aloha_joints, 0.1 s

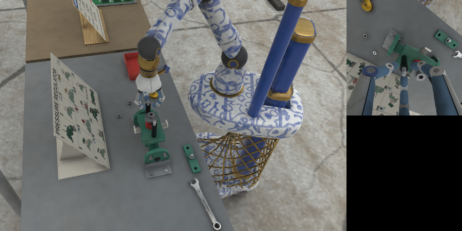R joints 4 29 66 97 -28 72 -47, 374 309 203, 0 0 -100, -42 91 0, 31, tips 0 -23 146, 20 12 146, -20 11 146. Torso joints 527. Base. Camera 221 1095 1063, 4 -65 -76, -99 -14 7
[0.075, 0.507, 1.152, 1.701, -0.487, 1.252, -0.812, 0.22, 0.000, -0.023, 0.146, 0.020, 0.012, 0.146, -0.020, 0.011, 0.146, 0.527, 0.000, 0.000, 0.000]

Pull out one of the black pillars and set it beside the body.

[0.059, 0.529, 1.125, 1.746, -0.513, 1.194, -0.791, 0.22, 0.000, -0.023, 0.146, 0.020, 0.012, 0.146, -0.021, 0.011, 0.146, 0.527, 0.000, 0.000, 0.000]
